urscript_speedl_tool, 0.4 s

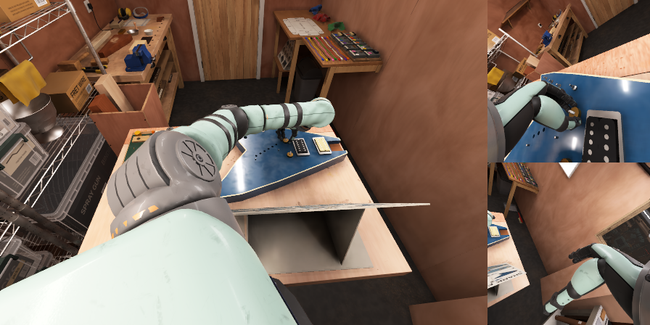R 284 32 125, 0 100 0, 87 0 50, 81, tips 13 -10 103, 18 89 104, 3 90 105. L 162 549 597, 0 100 0, 76 0 -66, 17, tips 12 -24 105, 21 -53 106, 6 -54 106. Base. Head 60 49. Camera 605, 0 75 66, 100 0 0

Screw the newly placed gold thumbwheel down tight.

speedl(in_tool([0.000, 0.001, 0.000, 0.00, 0.00, 0.00]), a=5) # right
rq_move(0) # right
set_thumb([0.000, 0.000, 0.000]) # right
set_index([0.000, 0.000, 0.000]) # right
set_middle([0.000, 0.000, 0.000]) # right
speedl(in_tool([0.001, -0.001, 0.003, -0.01, 0.01, 1.20]), a=5) # left
rq_move(255) # left
set_thumb([0.004, -0.033, -0.013]) # left
set_index([-0.004, 0.015, -0.007]) # left
set_middle([-0.002, 0.012, -0.007]) # left
set_base([0.000, 0.000, 0.000])
set_head([0.00, 0.00])
